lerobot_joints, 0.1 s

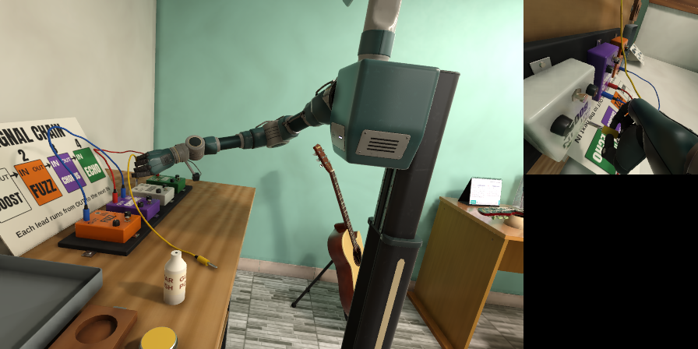R joints 46 49 -61 79 114 -13 -131, 707 -197 108, 92 -5 -39, 4 100 -3, 2, tips 18 35 107, 18 58 108, 6 45 63, -10 43 56, -22 42 51. Torso joints 751. Base. Camera 290 716 399, -1 -97 -26, -99 -2 12
{"j1.pos": 46.0, "j2.pos": 48.6, "j3.pos": -61.0, "j4.pos": 79.3, "j5.pos": 114.3, "j6.pos": -13.1, "j7.pos": -130.6, "grip.pos": 2, "thumb_x.pos": 18.2, "thumb_y.pos": 34.6, "thumb_z.pos": 106.7, "index_x.pos": 18.3, "index_y.pos": 58.2, "index_z.pos": 107.9, "middle_x.pos": 6.5, "middle_y.pos": 45.1, "middle_z.pos": 62.8, "ring_x.pos": -10.0, "ring_y.pos": 42.7, "ring_z.pos": 55.8, "little_x.pos": -22.0, "little_y.pos": 42.2, "little_z.pos": 50.9, "t1.pos": 750.6, "forward.pos": 0.0, "left.pos": 0.0, "turn_left.pos": 0.0}

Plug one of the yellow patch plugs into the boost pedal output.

{"j1.pos": 44.4, "j2.pos": 47.5, "j3.pos": -59.0, "j4.pos": 78.0, "j5.pos": 114.9, "j6.pos": -13.9, "j7.pos": -132.9, "grip.pos": 0, "thumb_x.pos": 18.7, "thumb_y.pos": 40.8, "thumb_z.pos": 104.3, "index_x.pos": 19.2, "index_y.pos": 51.4, "index_z.pos": 104.1, "middle_x.pos": 6.5, "middle_y.pos": 44.3, "middle_z.pos": 62.9, "ring_x.pos": -10.2, "ring_y.pos": 42.2, "ring_z.pos": 56.1, "little_x.pos": -21.5, "little_y.pos": 41.9, "little_z.pos": 51.1, "t1.pos": 750.6, "forward.pos": -0.1, "left.pos": 0.0, "turn_left.pos": 0.0}
